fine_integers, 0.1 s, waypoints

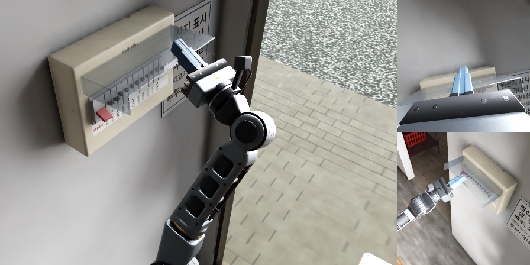R 855 -253 1712, 92 -19 34, -20 -98 0, 0. Camera 428 329 2133, 40 -63 -66, -82 -57 6
85482,-25324,171232,17087,-1694,24261,0

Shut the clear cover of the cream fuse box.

84937,-25263,168315,17044,-1708,24275,0
